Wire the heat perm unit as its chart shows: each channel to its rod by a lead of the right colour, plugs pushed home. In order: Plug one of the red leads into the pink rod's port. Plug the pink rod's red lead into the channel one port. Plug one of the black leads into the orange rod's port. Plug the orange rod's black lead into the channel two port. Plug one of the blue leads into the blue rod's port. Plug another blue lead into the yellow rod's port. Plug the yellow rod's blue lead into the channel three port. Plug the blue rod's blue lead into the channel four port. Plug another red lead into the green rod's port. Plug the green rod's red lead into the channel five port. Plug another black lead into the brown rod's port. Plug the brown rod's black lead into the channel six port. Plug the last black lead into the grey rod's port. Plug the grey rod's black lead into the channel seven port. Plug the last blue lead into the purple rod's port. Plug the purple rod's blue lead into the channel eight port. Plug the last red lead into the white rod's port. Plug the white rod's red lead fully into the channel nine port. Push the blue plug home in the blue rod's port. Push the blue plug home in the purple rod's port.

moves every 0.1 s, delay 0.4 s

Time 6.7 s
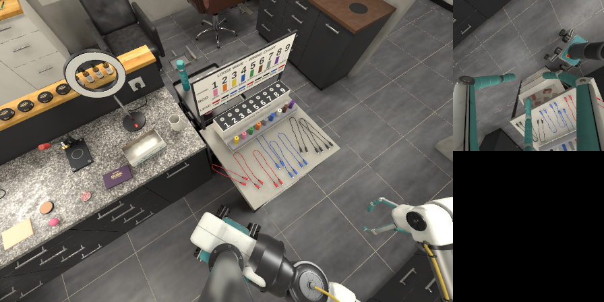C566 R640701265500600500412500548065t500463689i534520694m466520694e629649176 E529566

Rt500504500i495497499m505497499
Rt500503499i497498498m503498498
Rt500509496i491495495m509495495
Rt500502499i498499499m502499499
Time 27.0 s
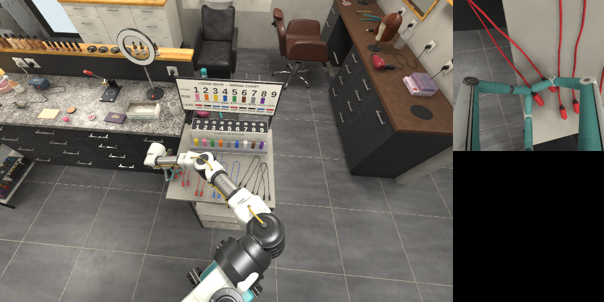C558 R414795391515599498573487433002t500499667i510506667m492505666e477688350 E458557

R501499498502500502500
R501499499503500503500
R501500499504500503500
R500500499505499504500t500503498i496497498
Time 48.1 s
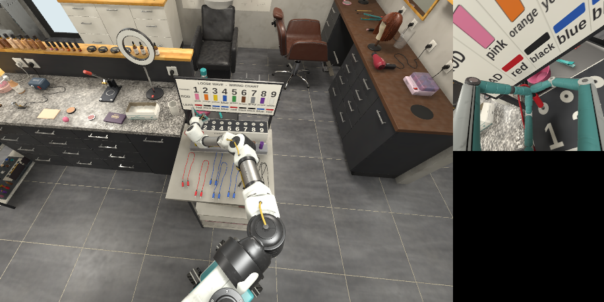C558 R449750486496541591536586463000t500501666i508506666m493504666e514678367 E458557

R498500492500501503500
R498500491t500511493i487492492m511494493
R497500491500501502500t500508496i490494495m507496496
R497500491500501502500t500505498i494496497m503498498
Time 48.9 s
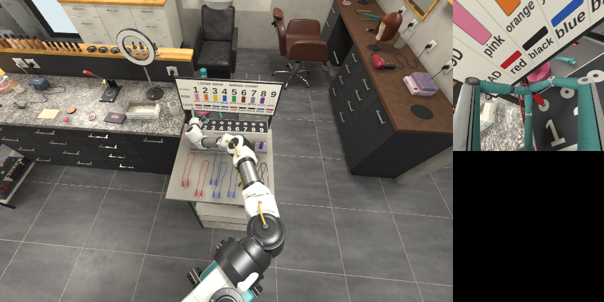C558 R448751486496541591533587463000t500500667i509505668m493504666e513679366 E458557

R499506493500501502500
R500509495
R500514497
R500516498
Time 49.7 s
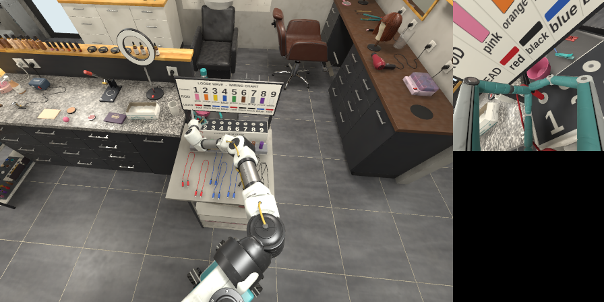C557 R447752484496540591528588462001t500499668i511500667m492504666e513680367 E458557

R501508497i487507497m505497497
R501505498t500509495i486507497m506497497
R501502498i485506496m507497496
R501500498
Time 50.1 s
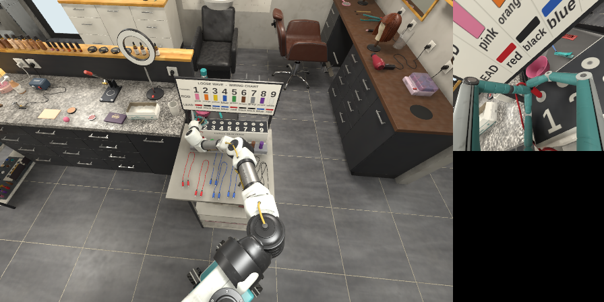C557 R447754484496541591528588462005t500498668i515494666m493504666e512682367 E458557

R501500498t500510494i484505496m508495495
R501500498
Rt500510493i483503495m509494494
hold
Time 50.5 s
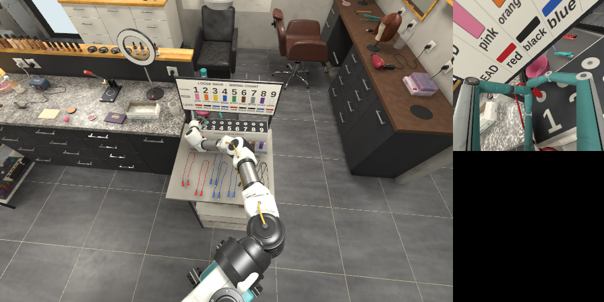C557 R447754484496541591528588462003t500500668i514495665m493504666e513682367 E458557

Rt500510493i483502494m511493493
Rt500511493i482501494
R500501496t500511492i482501493m512492492
R499502495t500512491i481500492m513492491
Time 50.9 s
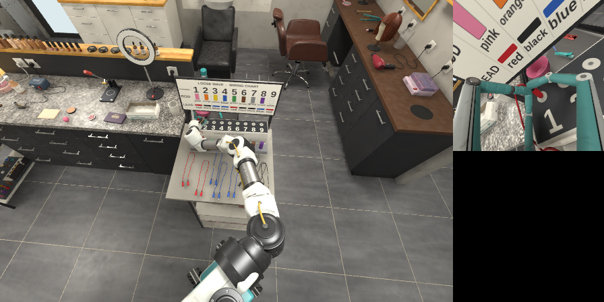C557 R447753483496541591528588462002t500501667i512496665m493505666e514681367 E458557

R499510495
R499518496t500513491i480499492m514491491
R500521496
R501521497m514491490
R502517497
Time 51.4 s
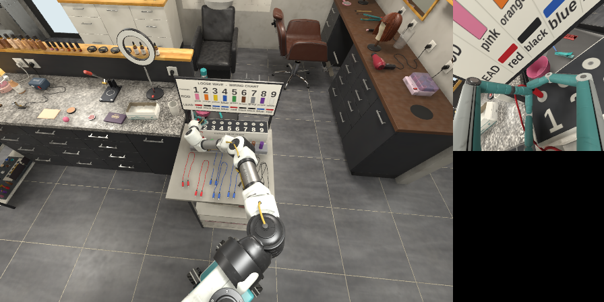C557 R447753483496541591528588462002t500502667i512496665m493505666e514681366 E458557

hold
R502513498t500514490
R502510498e499502499
R502507498e499500500
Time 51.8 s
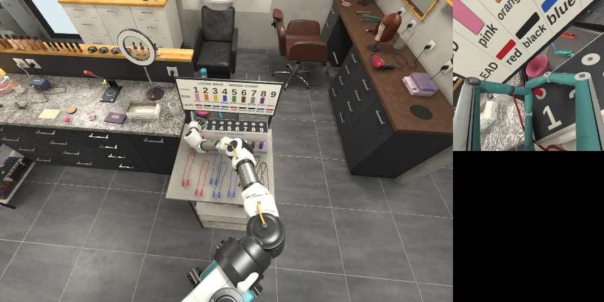C557 R446755484496540591528588462002t500501667i512493664m494504666e512683367 E458557

R502504498
R502504498
hold
hold
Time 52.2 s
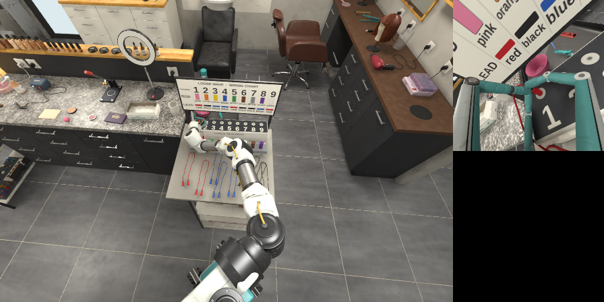C557 R446755484496541591527588462002t500500667i512492663m494503666e512683367 E458557

R502501498t500511492i485498494m512493491
R501499497t500499496i493503498m504497496
R501498497t500486500i503508502m494503500
Rt500482501i507511504m491506502
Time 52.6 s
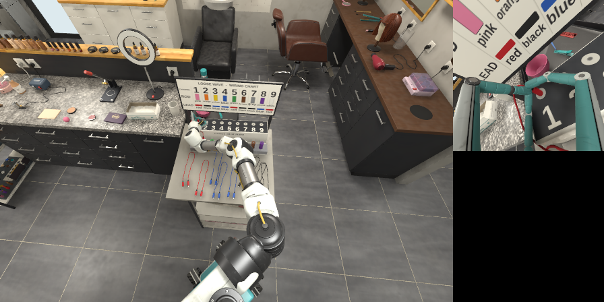C557 R446755483496541591527588461002t500501666i512493663m494504666e512682367 E458557

R501498495t500482503i507512504m491506503
R500499492t500488502i503516504
R499497488t500492502i499508501m494506502
R499495485t500494502i497503500m494508503
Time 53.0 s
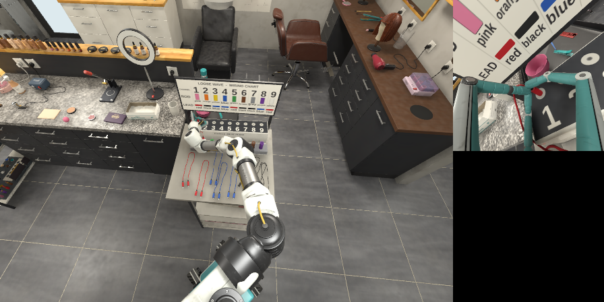C558 R446755482496541591528588461005t500496664i513494663m492503665e513682366 E458557

R500491483m494509503
R501487481t500495502i499499500m494509503
R501480476500500499500m495509503
R503474470499501499500i500499500m497508502
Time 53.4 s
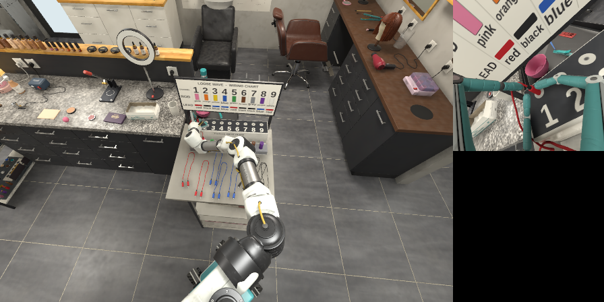C558 R446755480496541591527588461023t500481667i518511668m487504666e514681366 E458557

R506467460497502500500t500496501
R510459451494504501500m500502500e532471506
R515463443491504501500t500501499m502496499e534470505
R517470445489505501500t500504499m503495499
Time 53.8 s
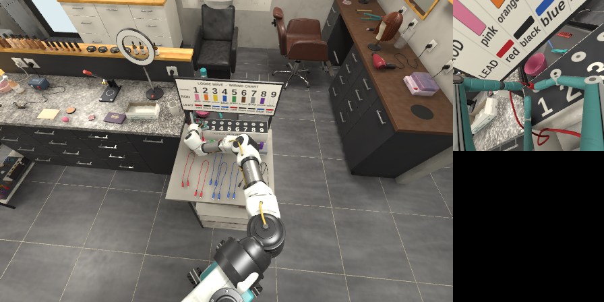C558 R447754474496542591527588460026t500481668i516510668m482510668e519678366 E458557

R520476446488505500500t500504499
R524480445488506500500m502498499
R530488446488506500500
R534498447489506500500
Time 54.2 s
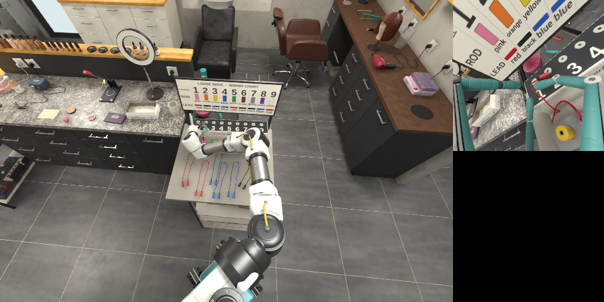C558 R450743460498548588525585454030t500477669i516509668m481514669e529669369 E458557

R538510451489506500500e532498494
R540519454490506500500e531500493
R541524456490506500500
R541525458490505500500
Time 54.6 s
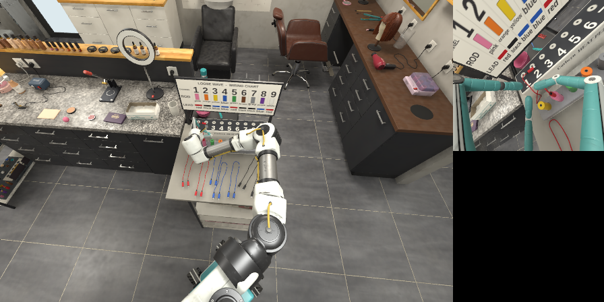C558 R458737441502559581522578442025t500481668i516509668m484510668e541662369 E458557

R542526458490505500500
R543526460490505499500
R544527461490506499500
R545528464490506499500
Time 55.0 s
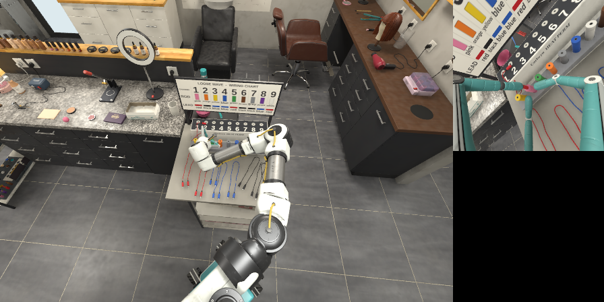C558 R471743425506568573517571432025t500481668i516509668m484510668e552662367 E458557

R546530467490506499500
R547530470490506499500e532500484
R548531472490506499500e530498484
R548531474489507499500
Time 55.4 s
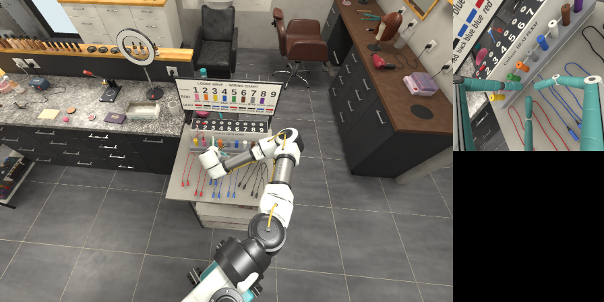C558 R486753411510576564513562423025t500481668i516509668m484510668e563664363 E458557

R548532474489507499500
R548531474489507499500
R545529475490506499500
R540525478492505499500
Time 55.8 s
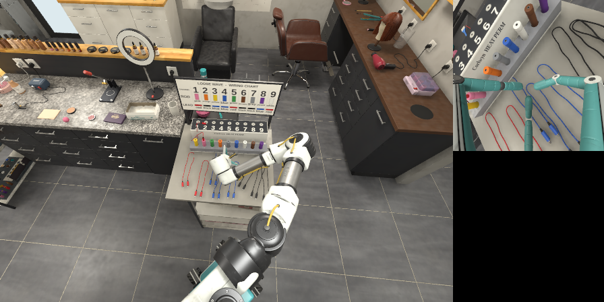C558 R502764400515583554508553416025t500481668i516509668m484510668e573664358 E458557

R526516486495503499500
hold
R503501497
hold
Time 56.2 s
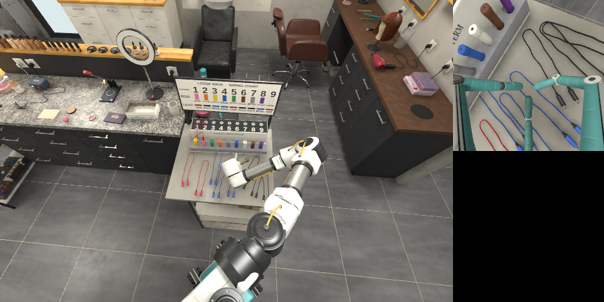C558 R519775391520589541502542409025t500481668i516509668m484510668e582664352 E458557

hold
B505501500
B517502501
B532504501
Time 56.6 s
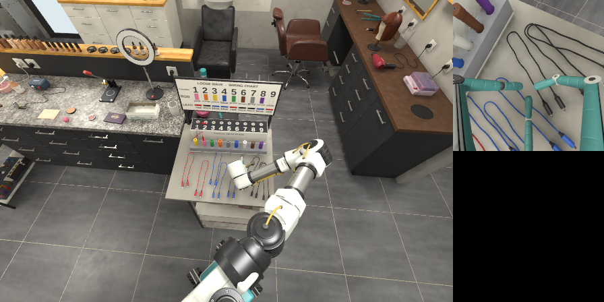C558 R525780387522590537500538407025t500481668i516509668m484510668e585664350 E458557

B544505501
B548506501
B543505501
B530504501
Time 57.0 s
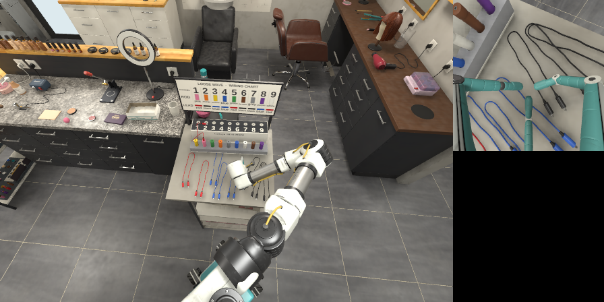C557 R524780388521590537499538407025t500481668i516509668m484510668e583664351 E458557

hold
hold
hold
hold
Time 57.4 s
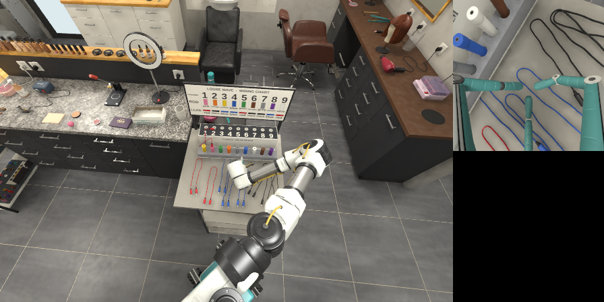C558 R526780386522591536500537407025t500481668i516509668m484510668e586664349 E458558

hold
hold
hold
hold
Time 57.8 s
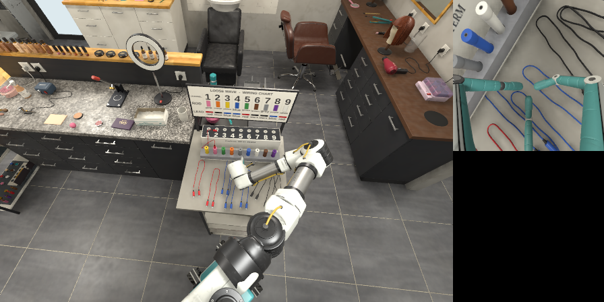C557 R526780387522590537499538407025t500481668i516509668m484510668e585664351 E458557

hold
R493482502500505503500
R487465506500511506500
R481450509500516509500
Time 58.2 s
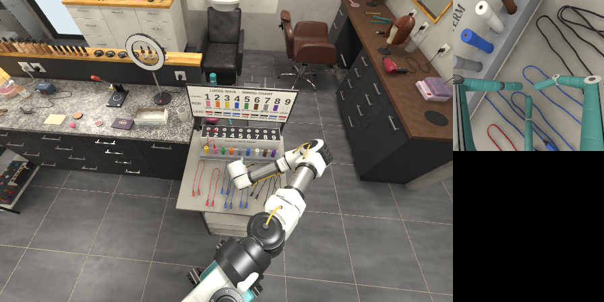C558 R525780387522591537500538407025t500481668i516509668m484510668e585664350 E458557

R480446510500518509500
R478445513500519510500
R476446516500520510500
R474450520500520510500
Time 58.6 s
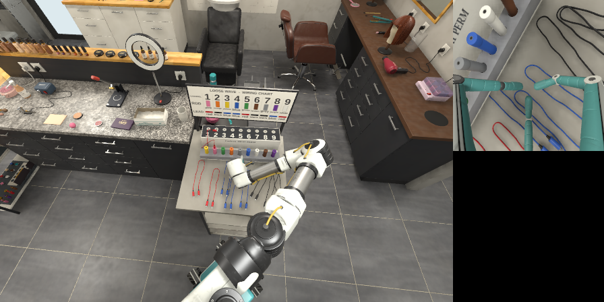C558 R523775388521591536494538408025t500481668i516509668m484510668e586663349 E458557

R472455525500521510500
R469461530499521509500
R467465536499521509500
R466470539499521509500
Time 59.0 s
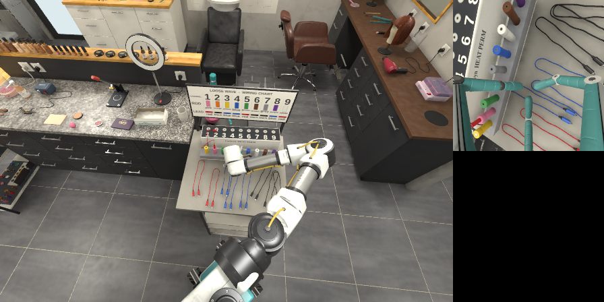C558 R516758392517593531470535412025t500481668i516509668m484510668e587660348 E458557

R466473541499520509500
R466478543499520509500
R466482546499519509500
R466490548499518508500
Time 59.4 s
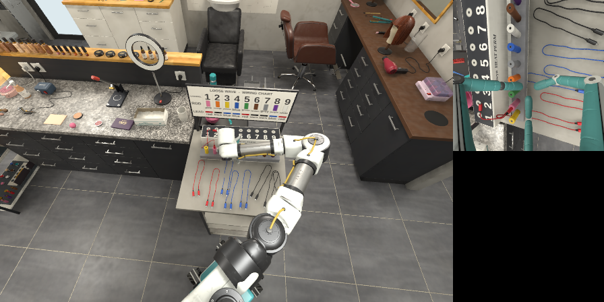C558 R506744402514595527445530422025t500481668i516509668m484510668e581657353 E458557

R468496550499517507500e456492519
R469502550500516506500e453492518
R471506551500515506500
R472510550500513505500
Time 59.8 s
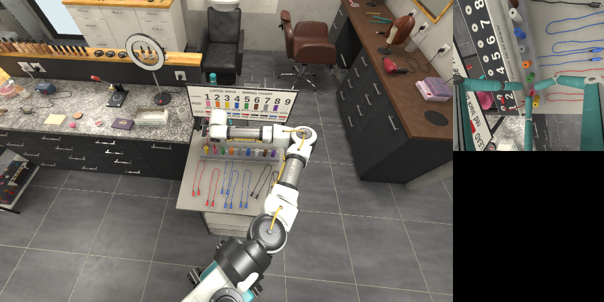C558 R494736417509597522425521437025t500481668i516509668m484510668e569656360 E458557

R474514549500512505500
R476522544500509504500
R481530539500507503500
R486533530
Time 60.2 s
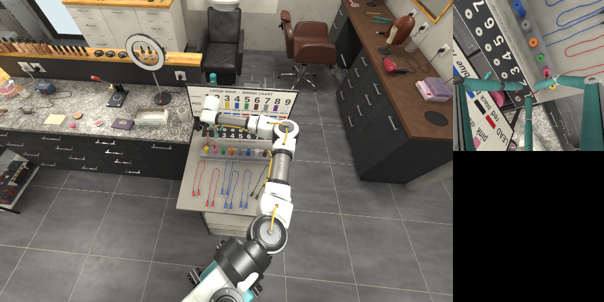C558 R483737434506598519413514453025t500481668i516509668m484510668e553654366 E458557

R491531522
R496520511
R499509504
hold
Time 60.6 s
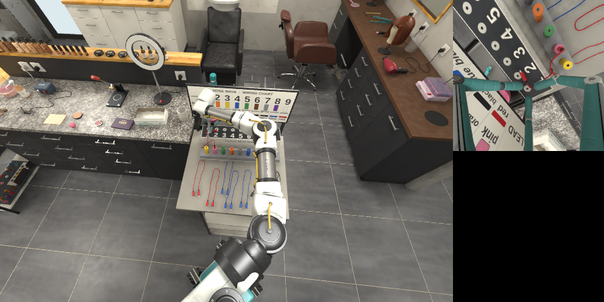C558 R475744450503599516407509464025t500481668i516509668m484510668e533658370 E458557

hold
hold
R502510498
R504521498e491509498
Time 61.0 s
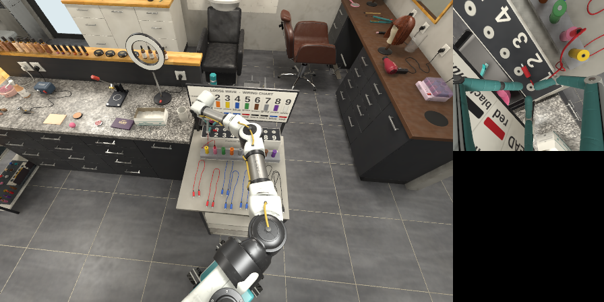C558 R473753457503599516407509465025t500481668i516509668m484510668e523663369 E458557

R504527498e488514498
R503525499t500503500i497499500m502498500
R502520499t500505500i495498500m504497500
R501515500t500505500i495497500m504497500
